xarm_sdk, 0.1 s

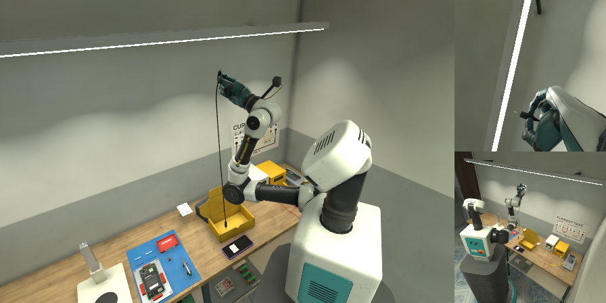R 442 -249 837, 74 46 48, 52 -85 0, 0, tips 18 35 106, 20 55 108, 6 45 62, -10 44 55, -22 42 51. Base. Camera 14 429 999, 44 -75 -50, -87 -49 -4
arm.set_servo_cartesian([442.2, -249.3, 837.0, 0.5, -61.1, -148.8])
arm.set_gripper_position(3)
arm.move_thumb(18.0, 34.8, 106.0)
arm.move_index(20.4, 55.2, 107.8)
arm.move_middle(6.3, 45.2, 62.1)
arm.move_ring(-10.3, 43.5, 55.2)
arm.move_little(-22.1, 41.8, 50.7)
base.move(0.0, 0.0, 0.0)

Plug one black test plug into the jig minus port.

arm.set_servo_cartesian([441.1, -248.7, 837.2, 0.5, -61.1, -148.9])
arm.set_gripper_position(0)
arm.move_thumb(18.4, 42.5, 102.6)
arm.move_index(20.7, 48.1, 103.6)
arm.move_middle(6.3, 44.4, 62.8)
arm.move_ring(-10.6, 43.5, 55.1)
arm.move_little(-21.4, 41.0, 51.1)
base.move(0.0, 0.2, 0.0)
